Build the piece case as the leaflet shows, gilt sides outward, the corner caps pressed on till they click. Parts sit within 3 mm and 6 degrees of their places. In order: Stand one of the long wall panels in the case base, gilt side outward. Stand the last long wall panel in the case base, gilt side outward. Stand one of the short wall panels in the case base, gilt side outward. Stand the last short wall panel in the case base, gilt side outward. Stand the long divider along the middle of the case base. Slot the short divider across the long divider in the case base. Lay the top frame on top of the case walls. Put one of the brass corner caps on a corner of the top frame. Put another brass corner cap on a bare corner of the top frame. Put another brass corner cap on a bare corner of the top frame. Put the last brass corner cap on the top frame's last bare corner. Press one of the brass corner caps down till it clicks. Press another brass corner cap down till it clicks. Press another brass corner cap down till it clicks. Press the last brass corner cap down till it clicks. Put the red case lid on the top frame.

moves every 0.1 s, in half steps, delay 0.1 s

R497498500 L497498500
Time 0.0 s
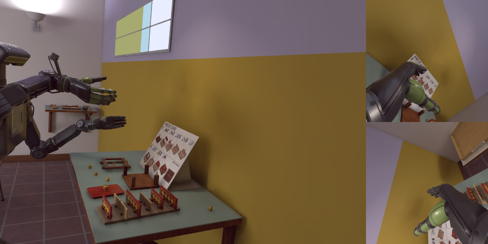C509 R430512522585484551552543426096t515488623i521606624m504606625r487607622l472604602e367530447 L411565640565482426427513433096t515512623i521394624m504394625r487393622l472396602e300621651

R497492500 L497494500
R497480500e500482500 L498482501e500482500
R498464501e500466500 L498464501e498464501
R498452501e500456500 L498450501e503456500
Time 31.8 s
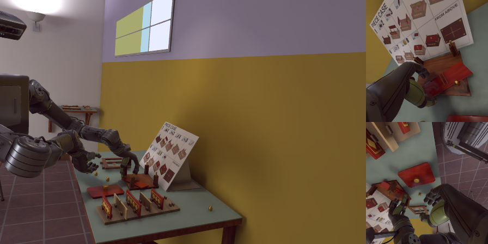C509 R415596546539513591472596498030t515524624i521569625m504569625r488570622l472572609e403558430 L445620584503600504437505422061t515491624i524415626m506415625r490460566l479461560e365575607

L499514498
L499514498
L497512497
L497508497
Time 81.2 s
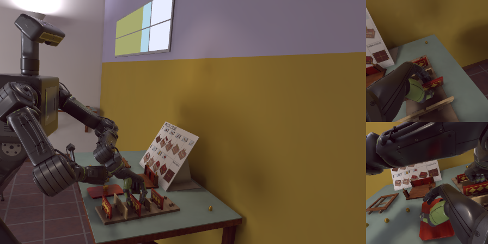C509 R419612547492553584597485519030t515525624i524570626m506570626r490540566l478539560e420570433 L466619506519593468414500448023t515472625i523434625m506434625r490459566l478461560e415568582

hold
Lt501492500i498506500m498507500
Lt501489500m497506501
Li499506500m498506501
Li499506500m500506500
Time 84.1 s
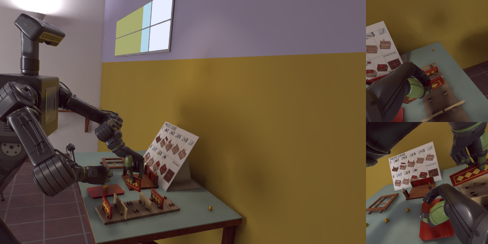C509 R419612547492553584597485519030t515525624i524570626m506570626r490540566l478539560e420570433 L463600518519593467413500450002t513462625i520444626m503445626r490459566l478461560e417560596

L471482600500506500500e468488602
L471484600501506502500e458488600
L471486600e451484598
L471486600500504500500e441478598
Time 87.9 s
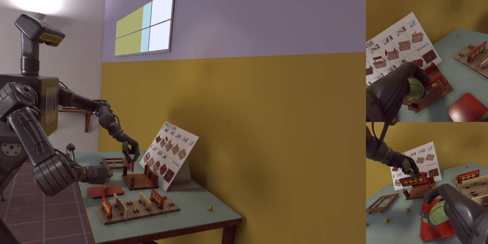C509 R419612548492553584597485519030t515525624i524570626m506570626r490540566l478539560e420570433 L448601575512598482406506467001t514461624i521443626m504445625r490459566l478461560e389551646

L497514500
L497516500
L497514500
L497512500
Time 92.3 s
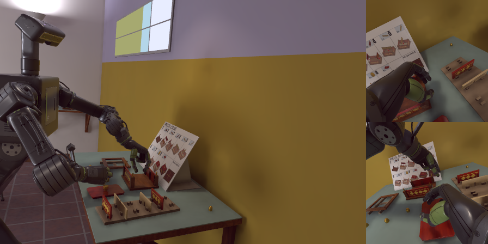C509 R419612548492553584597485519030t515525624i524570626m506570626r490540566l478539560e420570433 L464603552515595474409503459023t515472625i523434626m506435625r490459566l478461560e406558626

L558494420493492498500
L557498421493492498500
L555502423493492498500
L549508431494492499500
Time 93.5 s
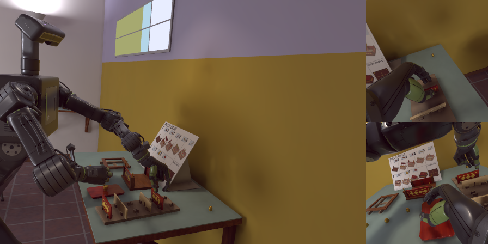C509 R419612547492553584597485519030t515525624i524570626m506570626r490540566l478539560e420570433 L489609519519593468415500448023t515472625i523434626m506435625r490459566l478461560e419558588

hold
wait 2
L497496505
hold
hold
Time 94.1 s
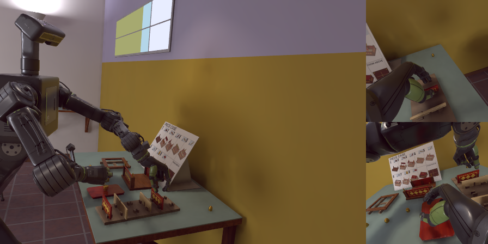C509 R419612547492553584597485519030t515525624i524570626m506570626r490540566l478539560e420570433 L489609519520593468415500448023t515472625i523434626m506435625r490459566l478461560e419558588

hold
L498504501
L498512501
L497524503
L498530504
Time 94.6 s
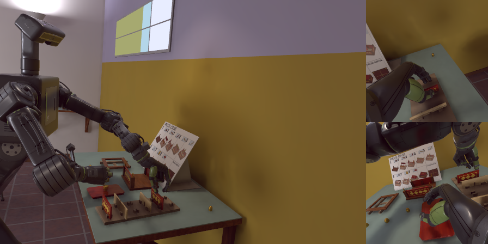C509 R419612547492553584597485519030t515525624i524570626m506570626r490540566l478539560e420570433 L489610519519593468415500448023t515472625i523434626m506435625r490459566l478461560e419559588

L498532501
L498526501
L497518503
L498510501
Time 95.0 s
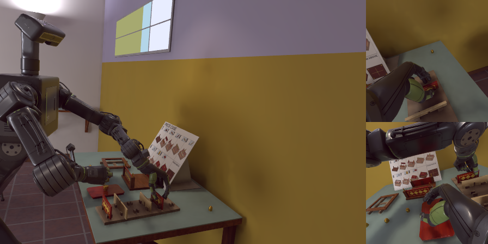C509 R419612547492553584597485519030t515525624i524570626m506570626r490540566l478539560e420570433 L489617519519593468415500448023t515472625i523434626m506435625r490459566l478461560e417562587

L498504501
hold
hold
Lt501492500i498507500m498507500
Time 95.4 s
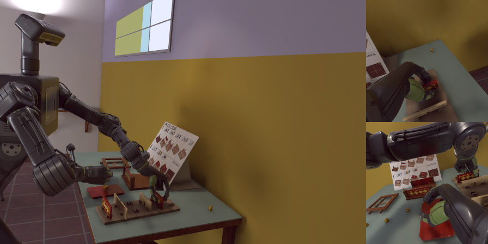C509 R419612547492553584597485519030t515525624i524570626m506570626r490540566l478539560e420570433 L489619519520593468415500448023t515472625i523434626m506435625r490459566l478461560e417563586

Lt501489500i498506500m497506501
Li499506500m498506501
Li499506500m499506500
Li500506500m500505499
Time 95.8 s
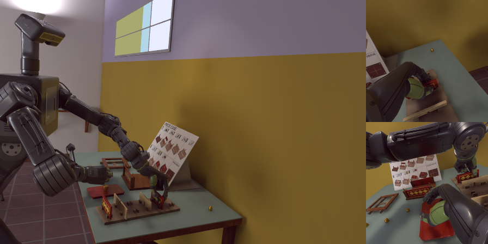C509 R419612547492553584597485519030t515525624i524570626m506570626r490540566l478539560e420570433 L489619519520593468415500448006t516462625i522441626m504441626r490459566l478461560e417563586

hold
Lt499497499i500504499m501504498
Lt499495498m501505497
Lt499493497i499501499m501506496
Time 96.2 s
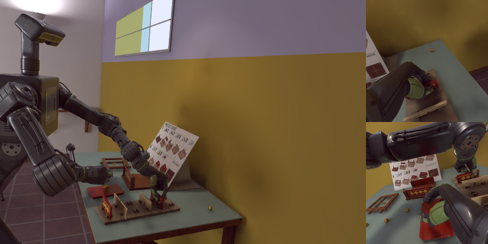C509 R419612547492553584597485519030t515525624i524570626m506570626r490540566l478539560e420570433 L489619520520593468415500448003t516463625i521445626m504445626r490459566l478461560e417563586

Lt499491497i499499500m500506497
Lt499490497
Lt499488497i499501499m499506498
hold
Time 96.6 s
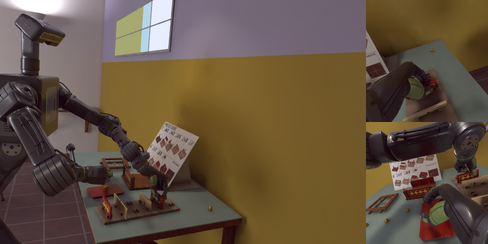C509 R419612547492553584597485519030t515525624i524570626m506570626r490540566l478539560e420570433 L489619520520593468415500448002t515461624i520443626m504445625r490459566l478461560e417563586

L494496499
L492494499
L494492499
L496492501
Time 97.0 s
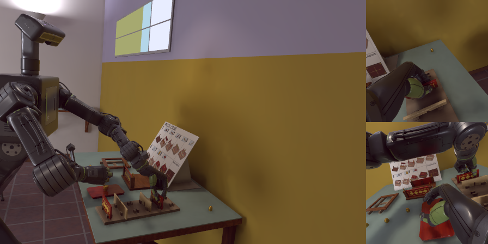C509 R419612547492553584597485519030t515525624i524570626m506570626r490540566l478539560e420570433 L488619519520593468415500448002t514461625i520443626m503444626r490459566l478461560e417563586

L497488500
L497484500e506488501
L497472500
L498458504
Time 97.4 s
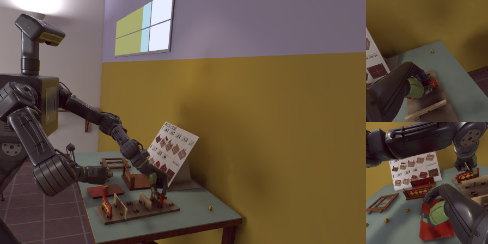C509 R419612547492553584597485519030t515525624i524570626m506570626r490540566l478539560e420570433 L488616519520593468415500448002t514460625i520443626m503444626r490459566l478461560e417562587

L496446511500506500500
L493440519500512500500t498501499i502505499m502501499
L485446536500522500500i502506499e501472564
L477456550500532500500t497501499i502506499e492472587
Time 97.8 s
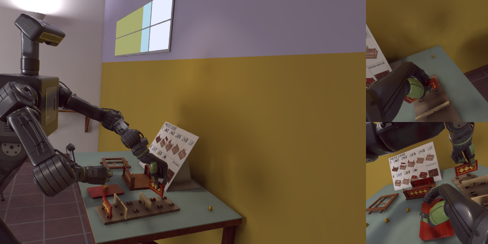C509 R419612547492553584597485519030t515525624i524570626m506570626r490540566l478539560e420570433 L487605522517593467411500454003t515462625i521443626m504445626r490459566l478461560e419557592

L467470569500542500500t498497499i501506499m501503498e479476606
L457478580500548500500t499494499i499505499
L454482588500552500500t501491499i498504499m500504499
L450484593498554501500
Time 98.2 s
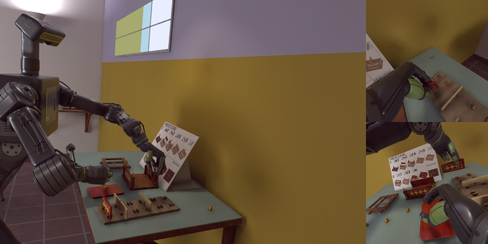C509 R419612548492553584597485519030t515525624i524570626m506570626r490540566l478539560e420570433 L480599537506593463401501484002t512464625i522448626m505445625r490459566l478461560e414552615

L450486596500554503500
L449486598501552502500e437456589
L449486598500552500500
L449488598498552501500t502495498i500494501m499501499
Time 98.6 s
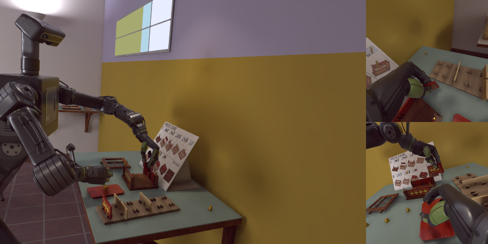C509 R419612548492553584597485519030t515525624i524570626m506570626r490540566l478539560e420570433 L468596558491593464403500524002t512463625i521447626m505445626r490459566l478461560e401545637

L450490596498552501500t502494497
L452490595498554501500i500494501m498502498
L451492591498554501500t502493496m499503498
L452494587500554500500i500500499m500505497
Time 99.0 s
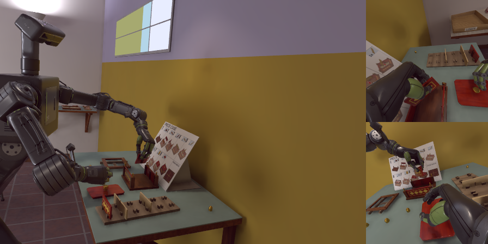C509 R419612548492553584597485519030t515525624i524570626m506570626r490540566l478539560e420570433 L458594577480593469417500555003t514461624i521440627m503444625r490459566l478461560e387542649

L456496581501552502500t501495498m502505498
L458500574500550503500
L466510559500542503500
L475518545501534502500
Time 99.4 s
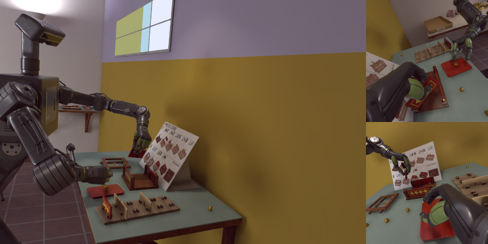C509 R419612548492553584597485519030t515525624i524570626m506570626r490540566l478539560e420570433 L448594597469593480447501585002t516460623i521438627m504446625r490459566l478461560e382543652

L485522526501522502500
L491524511501510502500e505504496
L494520502e503504497
L497512500500502500500e505506496
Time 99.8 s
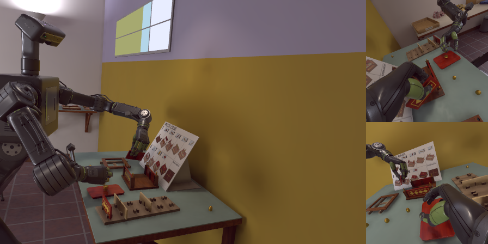C509 R419612548492553584597485519030t515525624i524570626m506570626r490540566l478539560e420570433 L445599602466593485459500591002t516460623i521438627m504446625r490459566l478461560e382545651

L499506498e503500497
Le506498498
hold
hold
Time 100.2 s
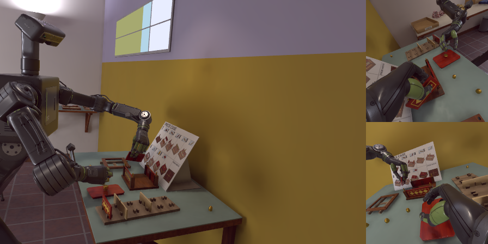C509 R419612548492553584597485519030t515525624i524570626m506570626r490540566l478539560e420570433 L445600603466593485460500592002t516460623i521438627m504446625r490459566l478461560e383545651

hold
hold
L497498497
L499498496
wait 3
L496496498499502496500
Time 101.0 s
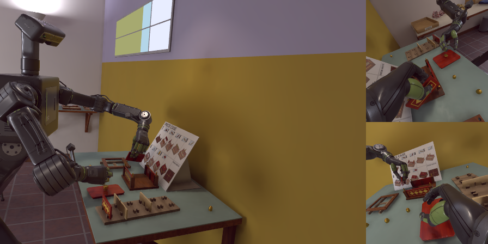C509 R419612548492553584597485519030t515525624i524570626m506570626r490540566l478539560e420570433 L445600602465593485460500591002t516460623i521438627m504446625r490459566l478461560e383545651

L496492498498506491500
L496490498496510485500
L496486498495516481500
L494486499495518478500
